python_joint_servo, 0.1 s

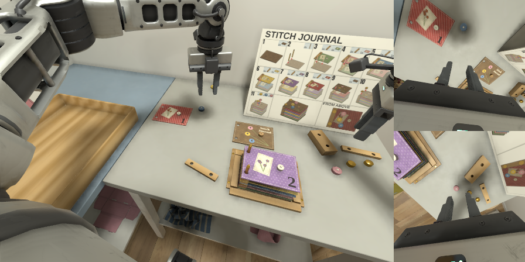R joints 92 34 -86 74 -90 95 -41, 540 -200 146, 0 0 -100, 99 -15 0, 30. L joints 102 33 -103 74 -79 87 71, 541 199 147, 0 0 -100, 52 -85 0, 34. Torso joints 344. Base. Head 25 46. Camera 113 34 439, 63 30 -72, 43 -90 0
right.servo_j([1.600, 0.590, -1.494, 1.296, -1.576, 1.666, -0.709])
right.gripper.move(0.030)
left.servo_j([1.781, 0.571, -1.797, 1.285, -1.371, 1.515, 1.240])
left.gripper.move(0.034)
torso.move(0.344)
base.move(0.000, 0.000, 0.000)
head.move(0.440, 0.801)

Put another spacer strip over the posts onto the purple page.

right.servo_j([1.600, 0.586, -1.494, 1.304, -1.575, 1.667, -0.698])
left.servo_j([1.778, 0.579, -1.798, 1.286, -1.373, 1.513, 1.233])
